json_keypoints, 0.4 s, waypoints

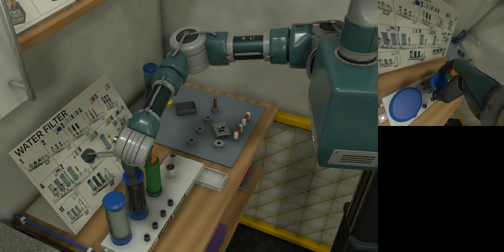R 530 -1 185, 0 0 -100, 28 -96 0, 52, tips 14 13 124, 24 81 125, 6 80 125, -10 43 56, -22 42 51. Base. Camera 283 708 962, 10 -76 -64, -99 -12 -2
{"arm": {"points": [529.8, -1.1, 304.8, 520.0, 33.6, 184.9, 540.0, -35.3, 184.7], "thumb": [14.3, 13.5, 124.3], "index": [23.6, 80.6, 125.5], "middle": [5.6, 79.9, 125.4], "ring": [-10.0, 43.2, 55.7], "little": [-21.7, 41.5, 51.3]}, "base": [0.0, 0.0, 0.000]}

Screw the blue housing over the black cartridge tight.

{"arm": {"points": [531.7, -0.5, 305.2, 512.1, 34.6, 185.4, 550.0, -35.0, 185.0], "thumb": [14.6, 8.9, 124.4], "index": [23.7, 84.8, 125.6], "middle": [6.0, 84.9, 125.6], "ring": [-10.2, 42.7, 55.9], "little": [-21.1, 40.6, 52.1]}, "base": [0.0, 0.1, 0.001]}
